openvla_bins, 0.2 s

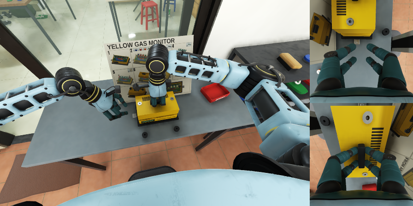R 8 -8 536, 0 55 83, -19 -82 54, 9, tips 19 -13 129, 19 13 130, -19 13 130, -19 -13 130. L -145 32 513, 44 42 79, 19 82 -54, 23, tips 19 19 131, 19 -20 131, -19 -20 131, -19 20 131. Base. Head -11 56. Camera 550, 0 -56 -83

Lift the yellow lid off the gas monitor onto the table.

129 115 108 128 128 128 0 128 128 128 128 128 128 128 128 128 128 128 128 128 128 128 128 128 128 52 128 128 128 128 128 128 128 128 128 128 128 128 128 128 128 128 128
